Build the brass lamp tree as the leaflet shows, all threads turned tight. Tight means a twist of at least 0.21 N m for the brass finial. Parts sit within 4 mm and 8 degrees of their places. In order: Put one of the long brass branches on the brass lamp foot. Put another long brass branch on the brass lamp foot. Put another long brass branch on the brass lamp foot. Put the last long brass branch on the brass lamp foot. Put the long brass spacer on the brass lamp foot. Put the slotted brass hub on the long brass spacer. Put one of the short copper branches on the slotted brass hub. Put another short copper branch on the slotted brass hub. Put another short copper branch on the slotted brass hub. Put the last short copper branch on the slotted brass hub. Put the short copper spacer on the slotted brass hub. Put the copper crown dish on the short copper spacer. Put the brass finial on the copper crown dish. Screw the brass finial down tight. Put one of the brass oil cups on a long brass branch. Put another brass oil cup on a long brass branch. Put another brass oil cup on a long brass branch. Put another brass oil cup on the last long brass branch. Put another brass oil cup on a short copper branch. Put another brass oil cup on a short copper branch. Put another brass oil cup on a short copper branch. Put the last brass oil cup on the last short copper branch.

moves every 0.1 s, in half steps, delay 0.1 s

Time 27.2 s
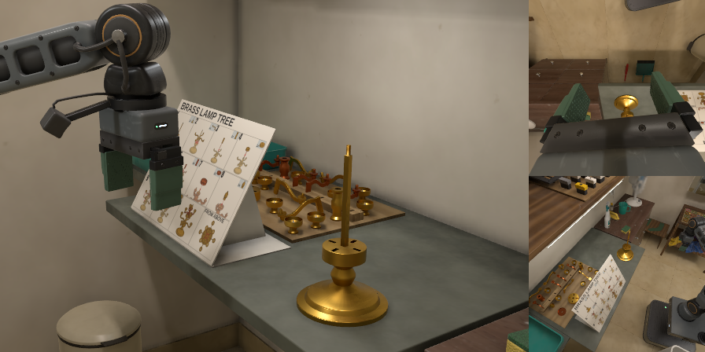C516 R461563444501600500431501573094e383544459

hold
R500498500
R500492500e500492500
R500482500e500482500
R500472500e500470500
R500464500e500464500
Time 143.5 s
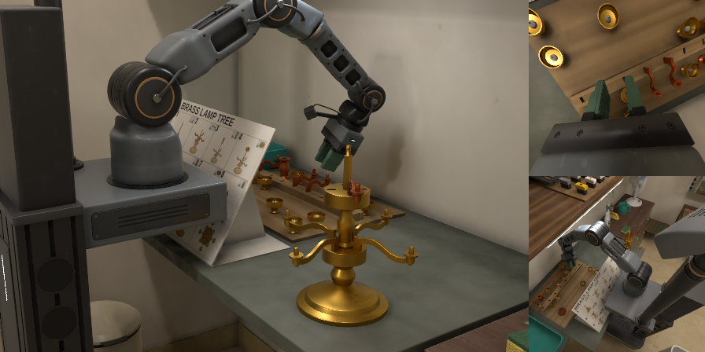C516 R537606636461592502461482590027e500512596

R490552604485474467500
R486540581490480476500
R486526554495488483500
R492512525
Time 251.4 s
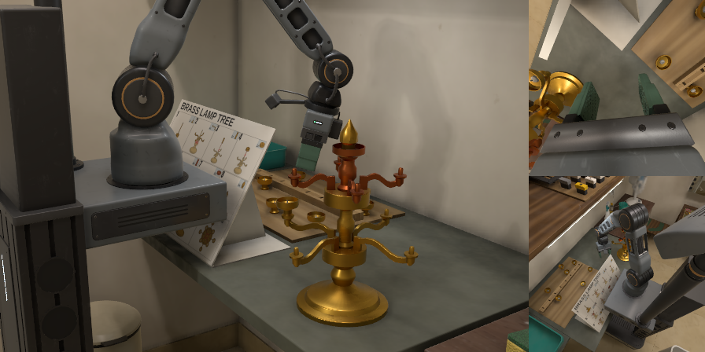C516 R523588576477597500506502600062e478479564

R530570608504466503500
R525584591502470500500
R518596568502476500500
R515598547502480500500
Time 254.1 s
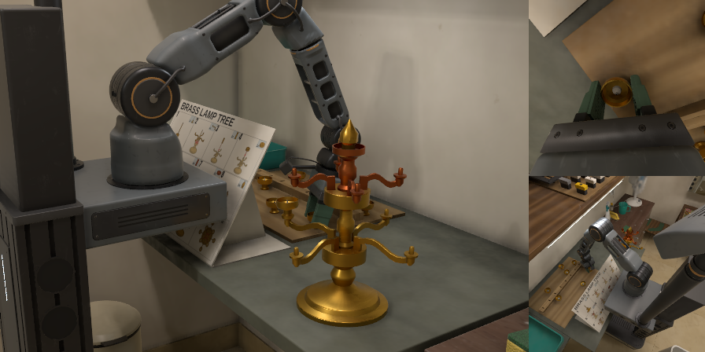C516 R530628599476597494477500597041e503507584

R500500498500500500490
R500500500500500500490
hold
hold
R500500500
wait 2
R503482496500502500500
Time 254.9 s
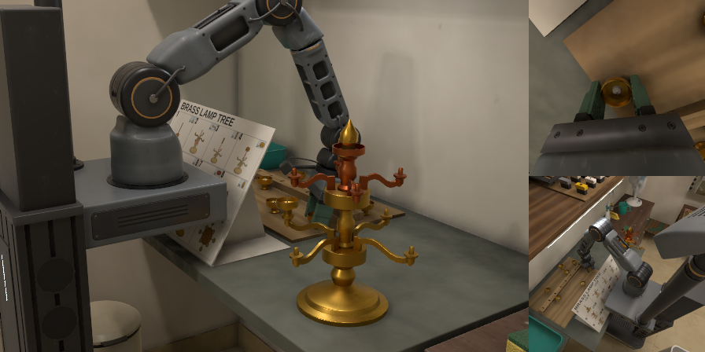C516 R530628599476597494477500597041e503507584

R506460487500504500500
R518440460498508500500
R530430434498512500500
R542426413498518502500
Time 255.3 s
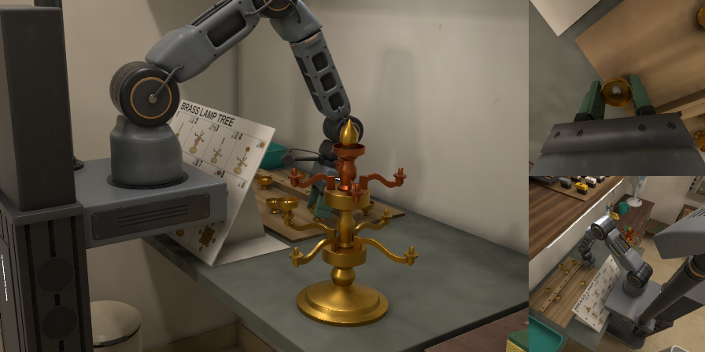C516 R532619593476597495481501598041e500499577

R545426404498520502500
R548432398496522501500
R548436396496522501500
R549440392498522502500
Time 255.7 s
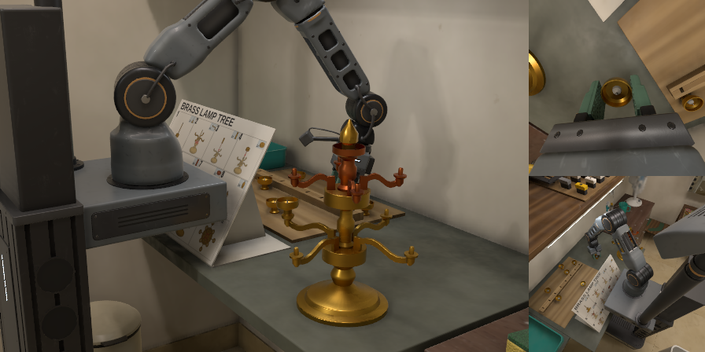C516 R542604573474597497496502600041e498493564

R549442390498522502500
R550444388498522502500
R549450390496522501500
R547460394496520501500
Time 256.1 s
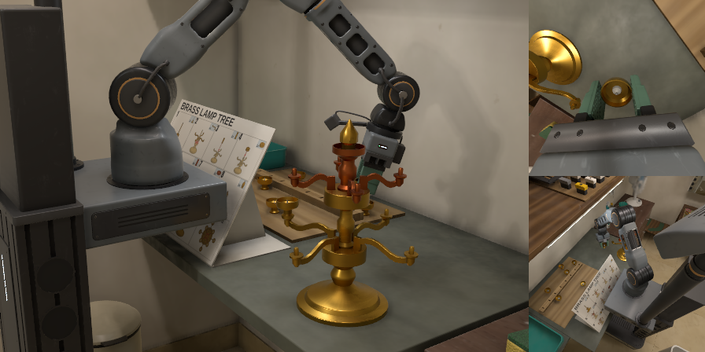C516 R552592550473596500512503599041e498494552

R541472403498518502500
R527490429498512502500
R512506459498508502500
R505510483
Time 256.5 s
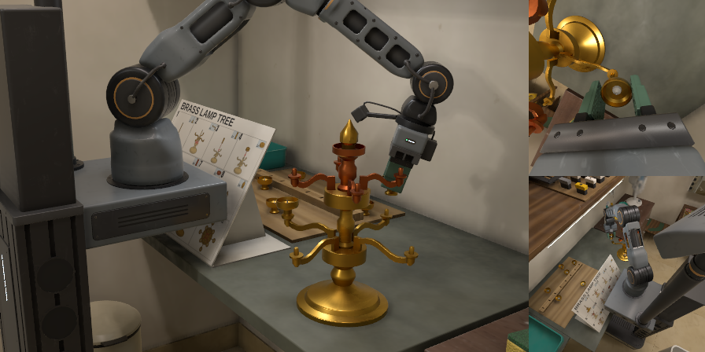C516 R559587533472596502523505597041e501498545

hold
R500500500500500498500
hold
hold
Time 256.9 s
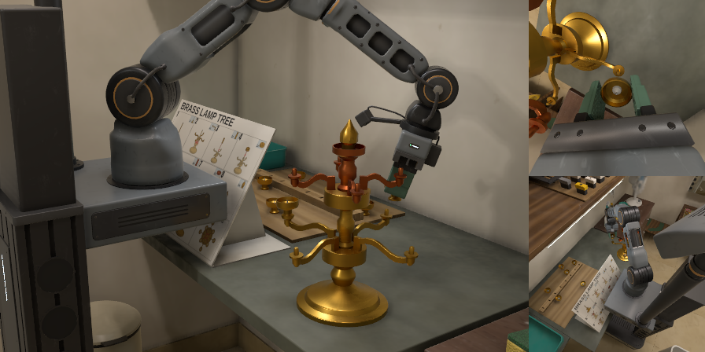C516 R559588531472596502524505597041e501498545

R489512504500498500500
R479526507500496500500
R483528505
R494524501
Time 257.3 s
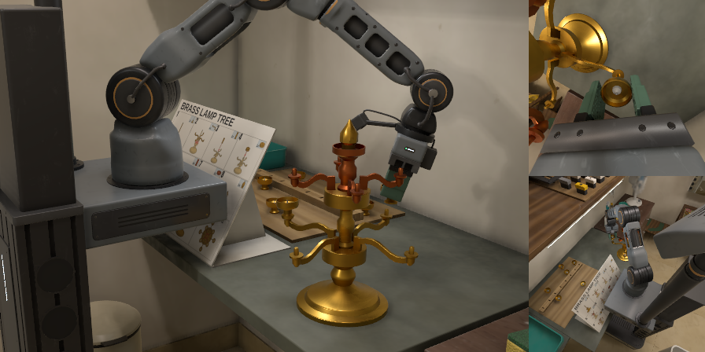C516 R556592532472596501522505597041e501498545

hold
R500504500
hold
R500500500
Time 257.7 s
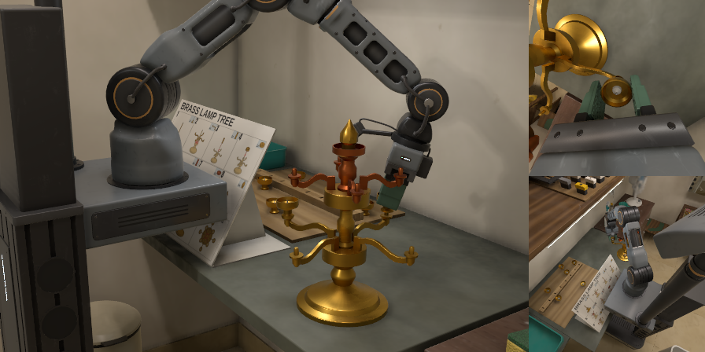C516 R556594532472596501522505597041e502499545

hold
R498508500
R498514500500500500513
R500512500
hold
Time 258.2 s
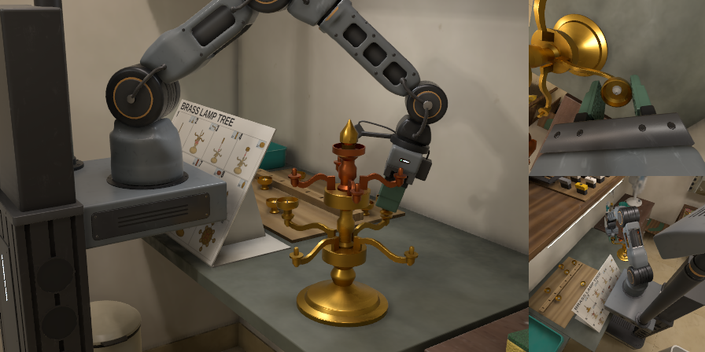C516 R556596532472596501522505597041e502499545

R500500500
hold
hold
hold
